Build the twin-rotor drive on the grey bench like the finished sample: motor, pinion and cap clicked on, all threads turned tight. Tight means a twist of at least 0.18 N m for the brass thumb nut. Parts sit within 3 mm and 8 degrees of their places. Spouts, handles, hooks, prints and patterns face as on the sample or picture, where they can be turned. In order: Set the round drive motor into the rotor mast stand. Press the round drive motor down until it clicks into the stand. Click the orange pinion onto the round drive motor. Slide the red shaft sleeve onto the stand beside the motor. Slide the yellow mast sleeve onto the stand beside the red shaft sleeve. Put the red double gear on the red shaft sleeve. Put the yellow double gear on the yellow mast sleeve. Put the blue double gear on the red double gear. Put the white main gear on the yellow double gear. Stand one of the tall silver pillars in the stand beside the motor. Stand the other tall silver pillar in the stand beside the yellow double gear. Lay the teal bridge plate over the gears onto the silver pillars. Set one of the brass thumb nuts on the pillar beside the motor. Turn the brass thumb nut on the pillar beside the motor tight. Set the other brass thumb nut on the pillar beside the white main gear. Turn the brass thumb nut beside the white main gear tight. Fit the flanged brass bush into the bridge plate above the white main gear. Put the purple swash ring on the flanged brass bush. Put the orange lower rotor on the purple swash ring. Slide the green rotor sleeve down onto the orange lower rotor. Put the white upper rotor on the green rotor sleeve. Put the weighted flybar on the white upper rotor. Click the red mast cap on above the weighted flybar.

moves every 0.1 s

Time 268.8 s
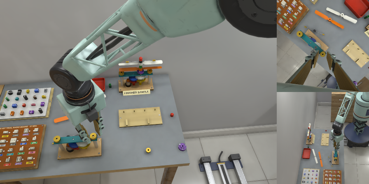C551 R454686350500600500576500565038e537524317

R500494500
R502488500500499500500
R510484499500497500500
R520488498500495500500
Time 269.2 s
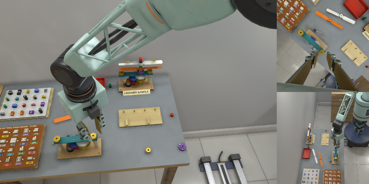C551 R457681350500600500574500567038e540521316

R532496498500492500500
R542505497500490500496
R548513497499490499500
R551517496499489499500
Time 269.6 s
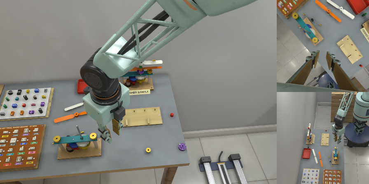C551 R476684349499600500563501578034e547512317

R550521496500488499500
R551521496500488498500
R549521496500489498500
R546522497500490498500
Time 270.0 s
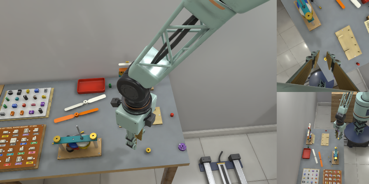C551 R498693348498600501548500588034e553508320

R538522497500491498500
R527520497499493498500
R515515498499496498500
R506509500
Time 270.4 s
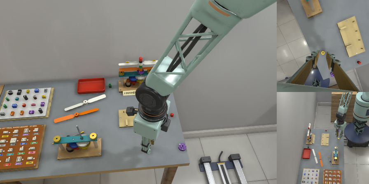C551 R508701347499600500540501591034e553509324

R501504500
hold
R500500500
hold
R500501500
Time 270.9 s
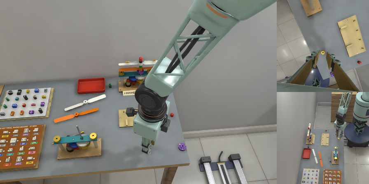C551 R508702347500600500540500591034e552510324

R500506500
R500512500
R500515500
R500515500
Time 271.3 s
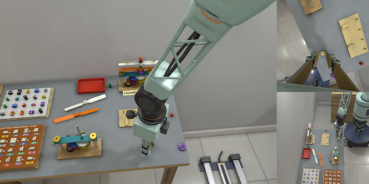C551 R508706347500600500541500591034e550513325

R500511501
R500506500
R500502500
hold
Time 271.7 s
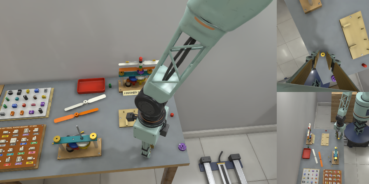C551 R508709347500600500541500591034e548516326

R500500500500500500466
hold
R500500500
hold
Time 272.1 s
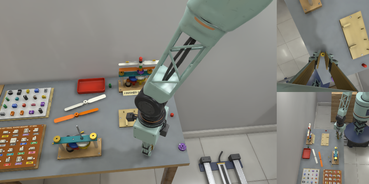C551 R508709347500600500541500591018e548516326

hold
hold
hold
hold
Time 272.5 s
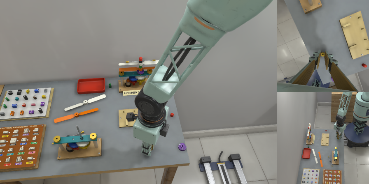C551 R508709347500600500541500591017e548516326

R500494500
R499486500500499500500
R494475500500497500500
R486467501500495500500
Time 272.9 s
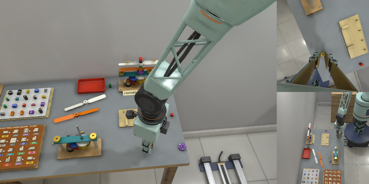C551 R507703347499600500539500592017e551512324

R475463501500493499500
R464463502500491499500
R457466501500490499500
R455467501500490500500
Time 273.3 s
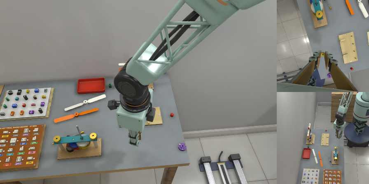C551 R493687348501600500527500596017e553506318

R454469502500490501500
R454469502500490502500
R454470502500490502500
R454470502500489501500
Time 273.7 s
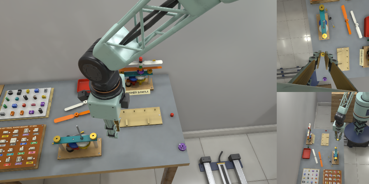C551 R473673348501600500512500599017e551507314

R453470502500489501500
R453471502500490501500
R456474502500491502500
R460481502500492502500
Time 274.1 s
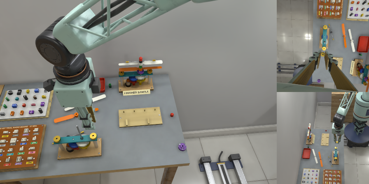C551 R454660349502600500497500600017e545512312

R467492501500493502500
R476502501500495502500
R487511501
R495514500
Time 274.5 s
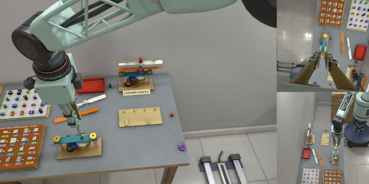C551 R443659349501600500489500599017e540519313

R499512499
R500507500
hold
R500501500
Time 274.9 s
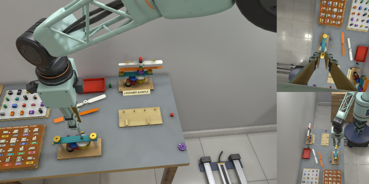C551 R443663349500600500489500599017e539520313

hold
hold
R500507500
R500516500
R500527500
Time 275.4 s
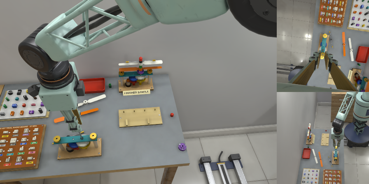C551 R443668349500600500489500599017e538522313

R500533500
R500535500
R500533500
R500525500
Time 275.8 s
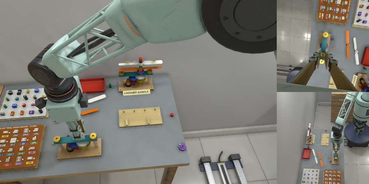C551 R443682349500600500489500599017e533529315

R500519500
R500511500
R500507500
R501506500
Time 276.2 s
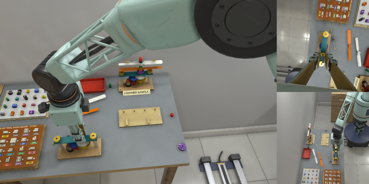C551 R443687349500600500489500599017e532532316

R501508500
R501510500
R501511500
R500512500
hold
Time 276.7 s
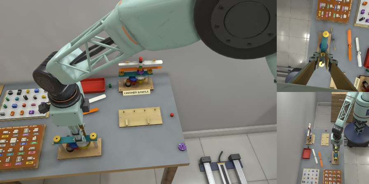C551 R443687349500600500489500599017e531532316

hold
R501506500
R501501500500500499514
R501500500
hold
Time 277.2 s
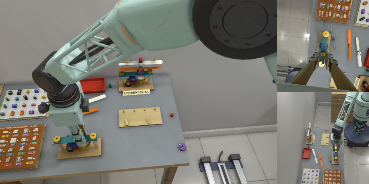C551 R443687349500600500489500599024e531532316

R500500500
hold
hold
hold
R500494500
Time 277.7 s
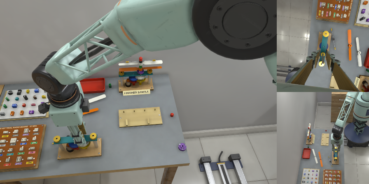C551 R443687349500600500489500599031e531532316

R502487500
R509482500500499500500
R517483500500498500500
R531488501500498500500
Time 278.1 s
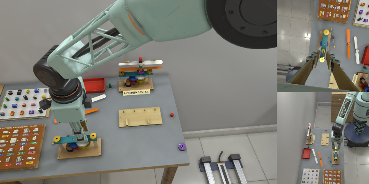C551 R447681349500600500488500599032e535526315

R542496501500497500500
R549503501500496500500
R552507501500496499500
R553510501500496498500
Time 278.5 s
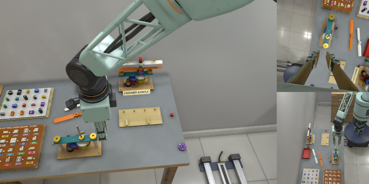C551 R467681350498600501483499598032e546514316

R553511500499496498516
R552511501499496498500
R552510502500496498500
R552510501500496498500
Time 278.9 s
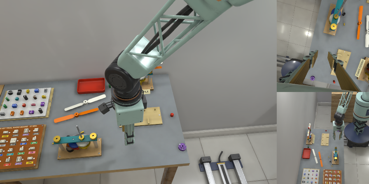C551 R490686351498600500476499597048e554506319

R553511501500496498500
R552511501499496498500
R552512501499497497500
R552511501500497497500
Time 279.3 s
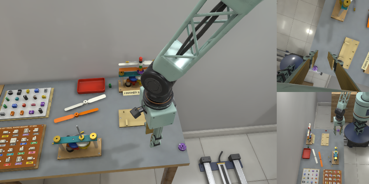C551 R513691352498600500471500596048e562502324

R551511501500496498500
R551512501500496498500
R548515501500496498500
R539515500500497498500
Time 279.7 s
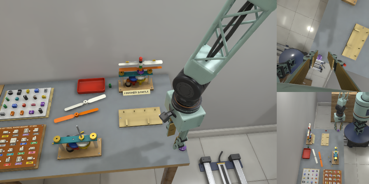C551 R535697352498600500465499594048e568500331

R529515500500498498500
R516512500
R506508500
R501503500
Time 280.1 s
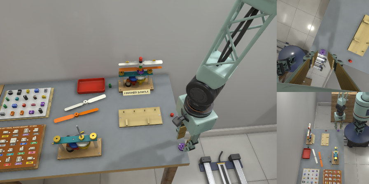C551 R544702352499600500463499593048e568503335

hold
hold
hold
R500508500500498500500
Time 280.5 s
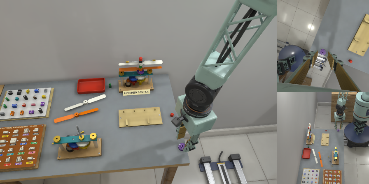C551 R544702352500600500463500593048e567503335

R500515500500496500500
R500518500
R500516500
R500511500
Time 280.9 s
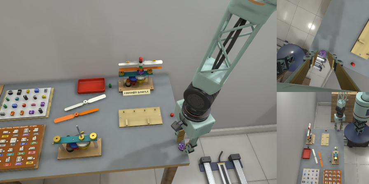C551 R544709352500600500460500592048e563509338

R499507500
R500502500
hold
hold
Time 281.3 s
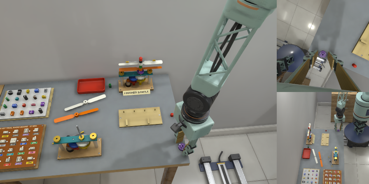C551 R544711352500600500460500592048e562510339

R500500500500500500460
R500500500500500500460
R500500500500500500460
R500500500500500500464
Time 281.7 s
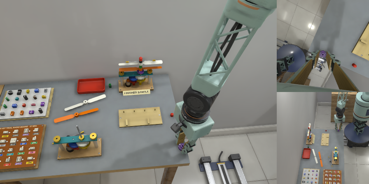C551 R544711352500600500460500592032e562510339

hold
hold
hold
hold
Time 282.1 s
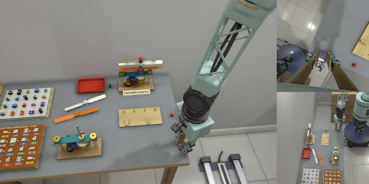C551 R544711352500600500460500592031e562510339

R500494500
R499486500
R495477500
R487472500500501500500
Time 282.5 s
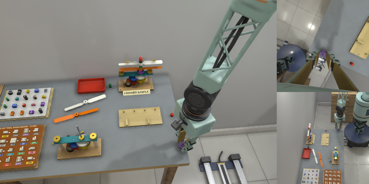C551 R543705353500600501460499592031e565505336

R474470499499503500500
R463471499499504499500
R455474499500504499500
R452477499500504500500
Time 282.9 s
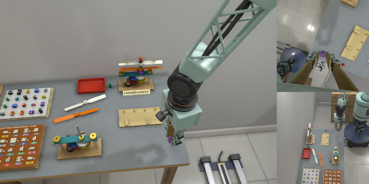C551 R528692352501600500465500594031e566499327

R451478499500504501500
R450479499500504502500
R450479499500504502500
R451479500500504502500
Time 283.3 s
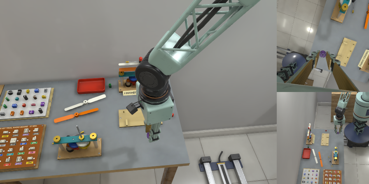C551 R507682351502600501471500596031e562499320

R451479499500504502500
R451479499500504502500
R451480499500504501500
R451480500500504501500
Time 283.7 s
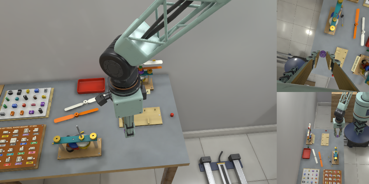C551 R486673350502600500477500597031e557502316

R450480500500504502500
R451479499500504502500
R451480499500504502500
R450481500500504502500
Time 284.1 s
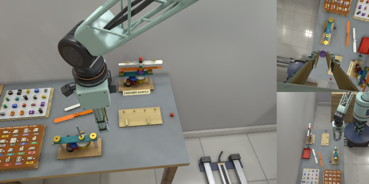C551 R464663350502600500483500599031e550508313

R453485500500505502500
R458491500500505502500
R467500500
R476508500
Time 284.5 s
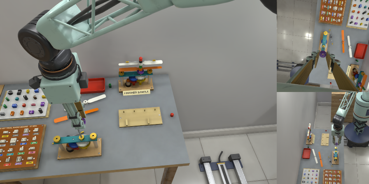C551 R446658349502600500489501599031e541517312

R488514500
R497514500
R501511500
R501506501
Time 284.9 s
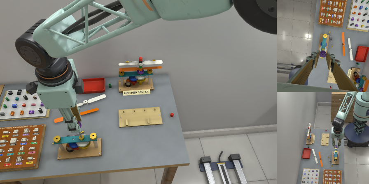C551 R443664349500600500489500599031e539520313

R500503501
R500502500
hold
hold
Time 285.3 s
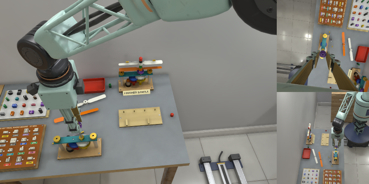C551 R443664349500600500489500599031e539521313

R500506500
R500513500
R500523500
R500529500
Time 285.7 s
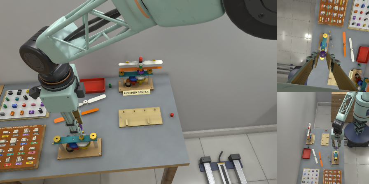C551 R443670349500600500489500599031e537523314

R500531500
R500527500
R500520500
R500516500
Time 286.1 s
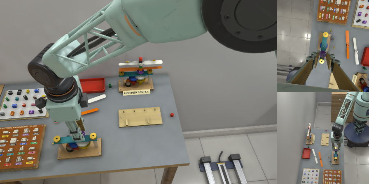C551 R443682349500600500489500599031e533529315

R500511500
R500505500500500500514
R500502500
hold
